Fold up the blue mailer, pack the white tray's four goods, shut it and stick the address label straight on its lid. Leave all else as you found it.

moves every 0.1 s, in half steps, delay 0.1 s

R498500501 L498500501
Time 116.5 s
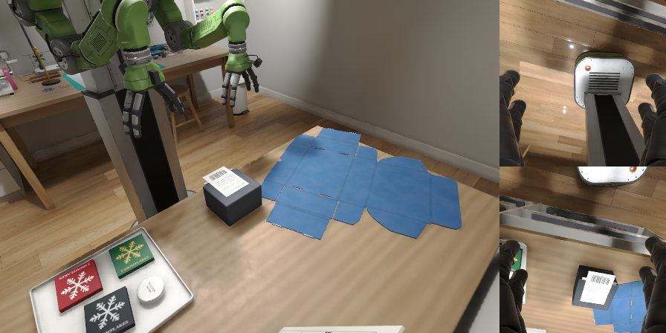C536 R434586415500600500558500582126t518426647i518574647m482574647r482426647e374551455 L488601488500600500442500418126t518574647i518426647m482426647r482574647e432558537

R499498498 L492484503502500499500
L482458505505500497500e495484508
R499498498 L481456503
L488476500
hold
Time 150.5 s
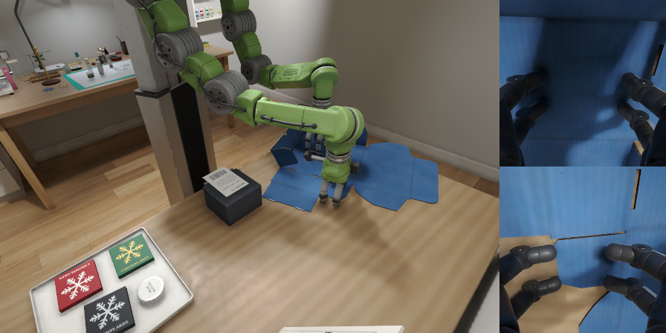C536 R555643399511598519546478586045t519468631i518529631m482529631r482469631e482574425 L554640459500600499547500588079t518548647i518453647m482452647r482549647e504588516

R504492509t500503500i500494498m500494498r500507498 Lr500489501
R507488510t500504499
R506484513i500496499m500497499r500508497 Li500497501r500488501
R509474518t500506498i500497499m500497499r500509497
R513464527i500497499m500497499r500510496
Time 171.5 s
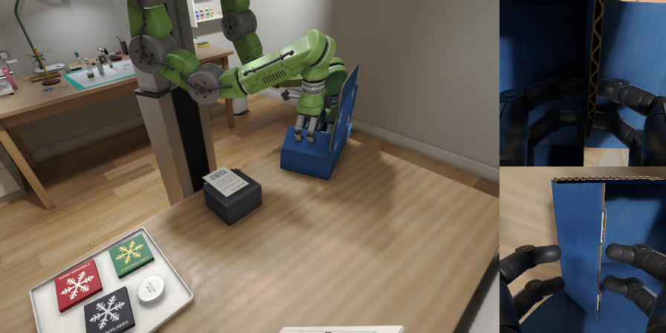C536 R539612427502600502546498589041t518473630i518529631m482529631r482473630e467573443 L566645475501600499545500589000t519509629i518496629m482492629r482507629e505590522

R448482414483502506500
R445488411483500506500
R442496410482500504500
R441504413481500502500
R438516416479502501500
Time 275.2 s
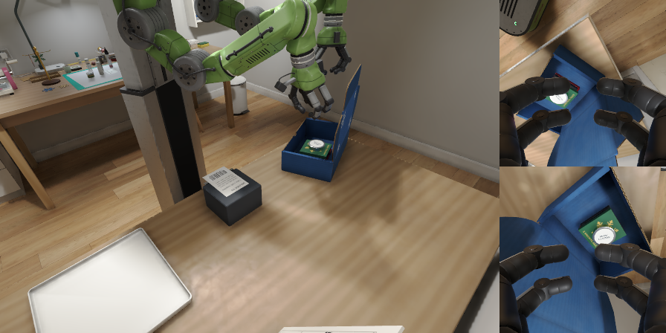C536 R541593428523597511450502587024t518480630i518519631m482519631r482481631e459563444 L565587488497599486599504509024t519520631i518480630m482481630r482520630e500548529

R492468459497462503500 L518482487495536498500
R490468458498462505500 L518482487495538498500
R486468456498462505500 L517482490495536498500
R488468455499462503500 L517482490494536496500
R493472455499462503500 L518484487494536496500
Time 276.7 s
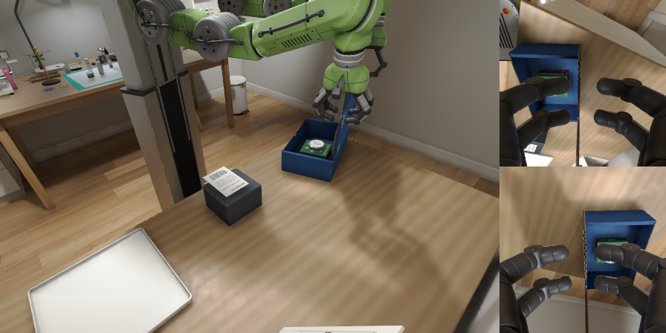C536 R553586404509598519411499545024t518480630i518520631m482520631r482480631e479540428 L587586471490598481589500455024t519520631i518480630m482481630r482520630e524535517

hold
R504504498 L502504499
R500502500
hold
hold
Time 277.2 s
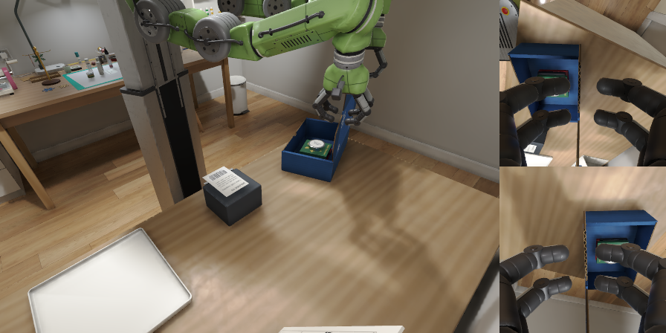C536 R554587404509598519411499545024t518480630i518520631m482520631r482480631e480540428 L588587471490598482589501455024t519520631i518480630m482481630r482520630e524536517

hold
R499522503 L499522503
R501546502 L501546502
R501554502 L501556502
R501550502 L502550499
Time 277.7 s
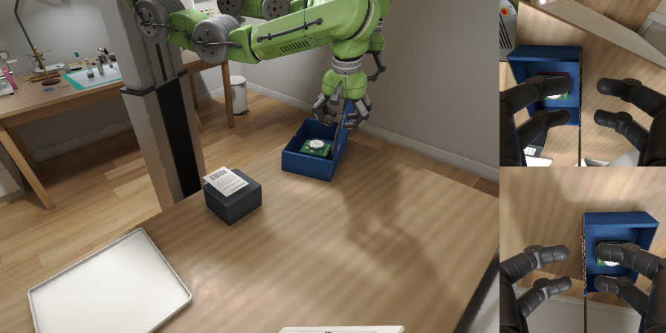C536 R553591405509598519411499545024t518480630i518520631m482520631r482480631e479542428 L587591472490598482589501455024t519520631i518480630m482481630r482520630e524538517

R498546501 L498546501
R496540502 L496540502
R496524502 L495526503
hold
hold
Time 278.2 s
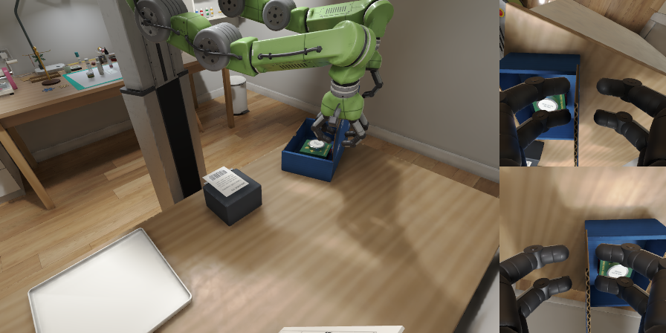C536 R554602405509598519411499545024t518480630i518520631m482520631r482480631e479546428 L588602471490598482589501455024t519520631i518480630m482481630r482520630e524542517

Rt500503500i500497500m500497500r500503500 Lt500496499i500503500m500503500r500497500
Rt500505500i500495500m500495500r500505500 Lt500494499i500505500m500505500r500495500
Rt500505500i500495500m500495500r500505500 Lt500495500
Ri500495500m500495500r500505500 Lt500497500i500505500m500505500r500495500
Rt500503500i500495500m500495500r500505500 Lt500498500i500505500m500505500r500495500
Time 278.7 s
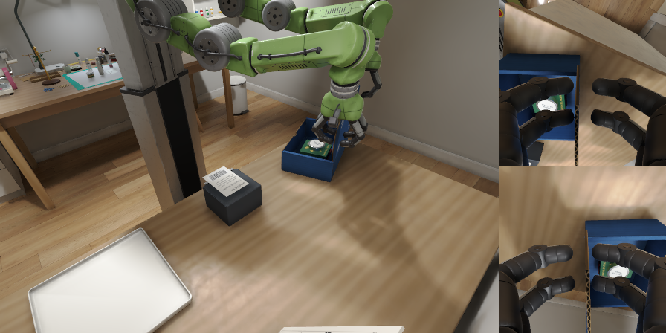C536 R554603405509598519411500545016t518485630i518516631m482516631r482484631e479546428 L588603471490598481589500455015t519515630i518484630m482484630r482516630e524542517

Rt500503500i500495500m500495500r500505500 Lt500497500i500505500m500505500r500495500
Rt500503500i500495500m500495500r500505500 Lt500497500i500505500m500505500r500495500
Rt500504500i500495500m500495500r500505500 Lt500496500i500505500m500505500r500495500
Rt500504500i500495500m500495500r500505500 Lt500496500i500505500m500505500r500495500
Rt500504500i500495500m500499500r500502500 Lt500496500i500505500m500505500r500495500
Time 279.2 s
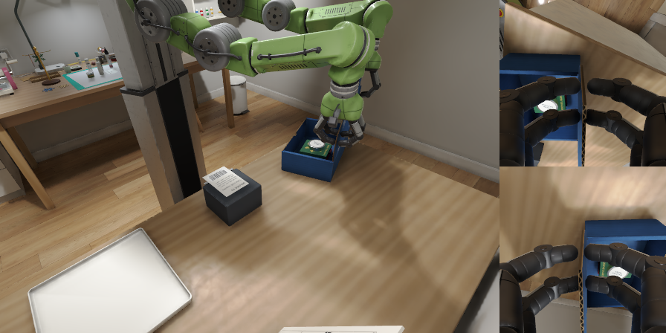C536 R554603405509598519411500545004t518489631i518509631m482509631r482491631e479546428 L588603471490598481589500455004t519511631i518491631m482491631r482509631e524542517

Rt500502500i500500499r500500499 Lt500498500i500500499m500500499r500500499
Rt500503497i500494495m500493495r500507495 Lt500497498i500506496m500507496r500493496
Rt500506494i500488491m500486491r500514491 Lt500494494i500512491m500513491r500487491
Rt500509493i500483489m500483488r500517489 Lt500491493i500517489m500517489r500483489
Ri500484490m500484490 Li500515490
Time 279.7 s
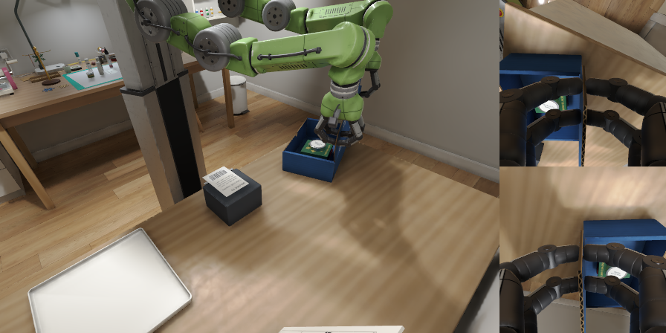C536 R554603405509598519411500545000t518492630i518507630m482507630r482493630e479546428 L588603471490598481589500455000t519508630i518493630m482493631r482507630e524542517

Rt500508495
hold
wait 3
R496496500 L497494503
R494496501
hold
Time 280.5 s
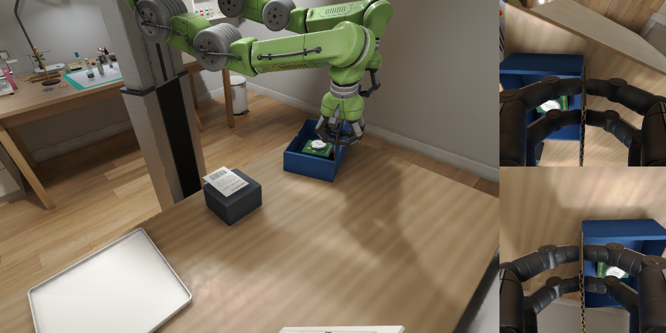C536 R554603405509598519411500545000t518492629i518506630m482507630r482493630e479546428 L588603471490598481589500455000t519508630i518493630m482493630r482507630e524542517

hold
hold
R495498503500516500500 L495500504500484500500
R489500505500534500500 L490500507500468500500
R485500507500540500500 L485500507500460500500
R486500508500540500500 L485500507501460497500
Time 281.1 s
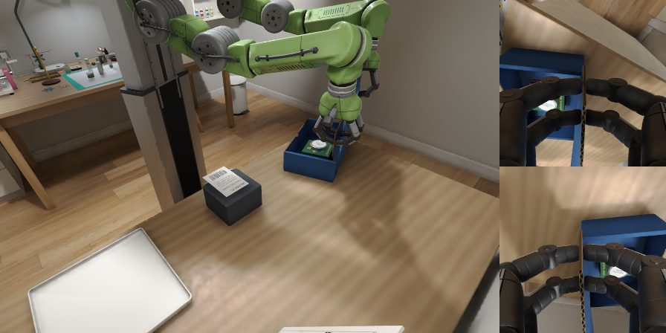C536 R553603405511598518417500555000t518492629i518506630m482507630r482493630e476548429 L587603472492598480594501465000t519508630i518493630m482493631r482507630e522544518

R486500508500540500500 L485500507502460499500
R488500508500542500500 L486500504500458500500
R489502509500542500500 L486500502500458500500
R489502509500542500500 L486500502500458500500
R490502511500542500500 L486500502500458500500
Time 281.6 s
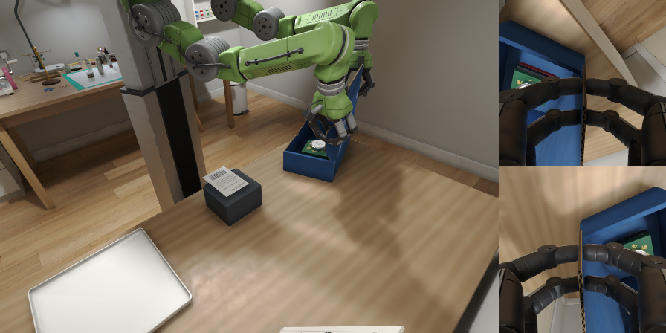C536 R550603407517598512442500581000t518492630i518506630m482507631r482493631e471554433 L584603472500598479600500501000t519508630i518494630m482493631r482507630e515550521

R490502511499542503500 L486500502500458500500
R490500511501540502500 L485500500500458500500
R492500512500542500500 L487500500500458500500
R492502512500542500500 L486500498500458500500
R493502514500542500500 L486500498501458502500
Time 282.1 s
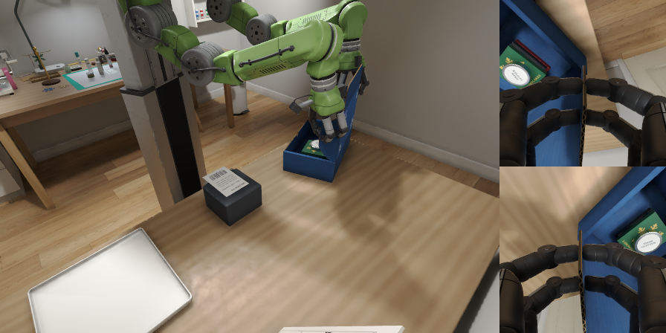C536 R549603410520598505474500597000t518492630i518506630m482507631r482493631e467558437 L580603472508598480593500536000t519508630i518494630m482492631r482507630e509555522

R495500513501542502500 L488500497501458502500
R496500515501542502500 L487500495500458500500
R498502514500542500500 L487500495500458500500
R498502514500542500500m500483488 L489500494500458500500
R498500514501542502500 L490500492500458500500
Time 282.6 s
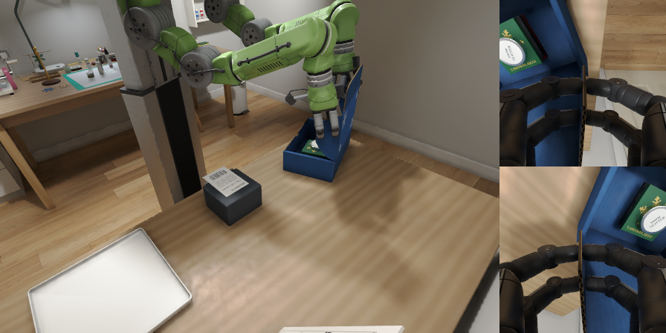C536 R548603414521598498511500599000t518492630i518506630m482507631r482493631e465561441 L577603470514598484574500568000t519508630i518494630m482492631r482507631e504558521

R500500515501542502500 L490500492500458500500
R502500514500542500500 L490500492501458502500t500492495m500517488r500485489
R504500514500542500500 L491500491501458502500
R503500512500542500500 L491500491500458500500
R502500510500538500500 L494500492500462500500
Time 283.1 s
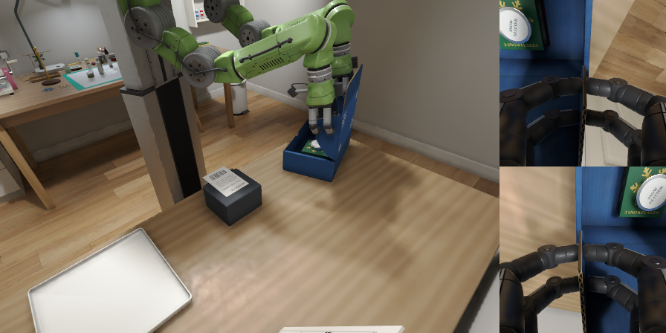C536 R549603417519598491546500589000t518492630i518506630m482507631r482493631e466561444 L575603468518598491544500590000t519508630i518494630m482492631r482506630e503558519

R501500506500524500500 L496500495500476500500
R499500503 L497500499500490500500
hold
R498500501
hold
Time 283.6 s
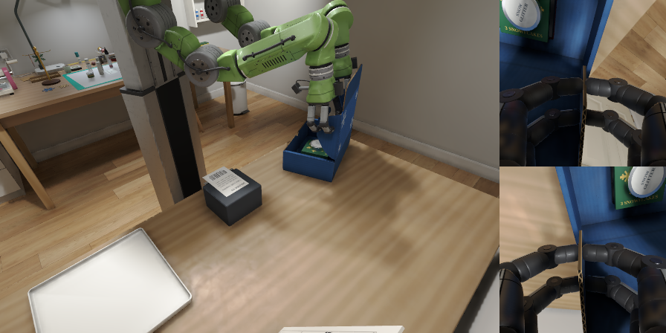C536 R550603419517598487561500579000t518492630i518506630m482508631r482493631e467561445 L574603466520598494528500596000t519508630i518494630m482492631r482506630e502558517

hold
R497500497501486502500t500504497i500492495m500491495r500509495 L501500506500514500500t500496498i500508496m500509495r500492495
R495500494501470502500t500499500i500499500m500499500r500501500 L502500510500530500500t500501500i500501500m500501500r500499500
R492500493500462500500i500501500m500501500r500499500 L503500512500538500500i500499500m500499500r500501500
R494500492500460500500t500499500i500502500m500502500r500499500 L503500512501540502500t500502500i500498500m500498500r500502500
R495500489500460500500t500498500i500503500m500503500r500498500 L505498511500540500500t500502500i500497500m500498500r500502500
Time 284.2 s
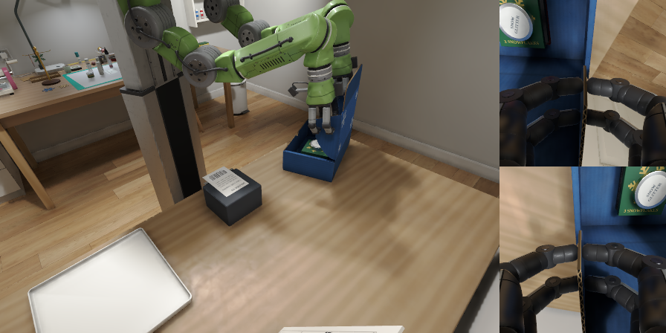C536 R549603417519598491543500590001t518490630i518507631m482508631r482491631e466561444 L575603468518598490548500588001t519510630i518493631m482491631r482508631e502559519

R495498489500462500500t500497500i500503500m500503500r500498500 L507496510500540500500t500502500i500497500m500497500r500502500
R494494487500462500500t500491501i500510500m500509500r500491499 L507492510500540500500t500509501i500491500m500492500r500510500
R497486488500462500500t500485502i500513500m500512500r500487500 L507484510500538500500t500514501i500488500m500488500r500515499
R497468488500464500500t500486501r500490500 L507464510500536500500t500514501r500512499
R498450490500466500500t500494500 L507444510500534500500t500506500i500494500r500505500
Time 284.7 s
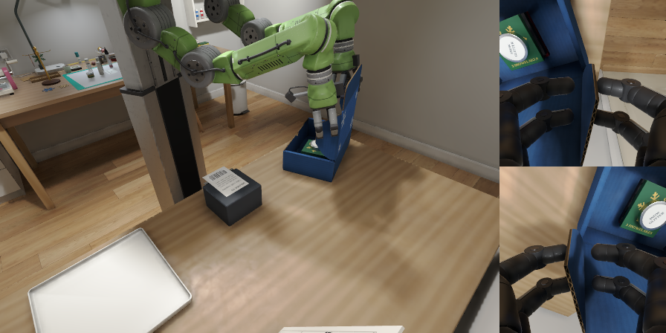C536 R548601414520598498510500600025t518477632i518518631m482518631r482481631e465561441 L577601470513598484576500566024t519522632i518483631m482482631r482520630e505557521

R496426491500468500500t500502499 L508430514500532500500t500499499i500497500m500498500
R496412495498470501500t500505499 L508430516500532500500t500496499
R495410503495468503500 L511448524503534501500
R493414510491466504500 L511472534505536502500
R495420518489464505500 L513486538504538500500
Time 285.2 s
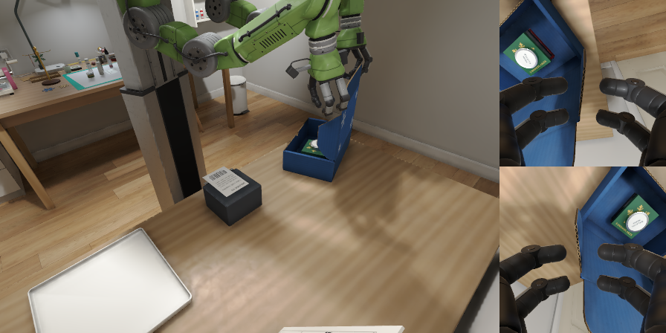C536 R547582413520598502480502598028t518478631i518522631m482522631r482478631e469552438 L579586475508598482592500539029t519523631i518478631m482478631r482522631e510550521

R499428522488464503500t500502500i500498500m500498500r500502500 L513492538504540500500
R509446529488464503500t500503499i500495498m500495498r500505498 L511498534505540497500
R522466534487464501500t500501500i500498500m500498500r500502500 L512500525506538493500
R535482537487462501500t500503499i500495498m500495498r500505498 L513502518507536490500
R541490541487462501500t500500501i500501501m500501501r500499501 L514502511508536488500
